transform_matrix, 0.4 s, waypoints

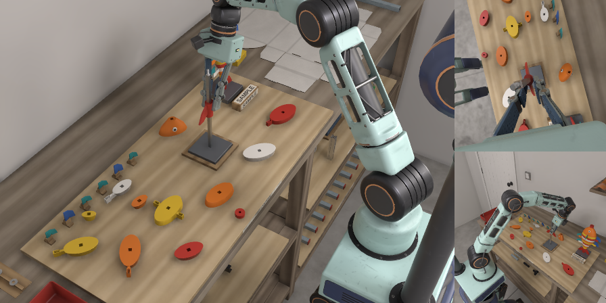R 554 -134 184, -1 32 -95, 100 -1 -1, 18. Base. Camera -76 821 1121, 37 -61 -70, -85 -52 0
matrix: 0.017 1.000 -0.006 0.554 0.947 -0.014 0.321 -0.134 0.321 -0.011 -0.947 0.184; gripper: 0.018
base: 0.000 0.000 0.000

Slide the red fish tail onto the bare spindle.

matrix: 0.015 1.000 -0.001 0.554 0.944 -0.014 0.329 -0.134 0.329 -0.006 -0.944 0.106; gripper: 0.014
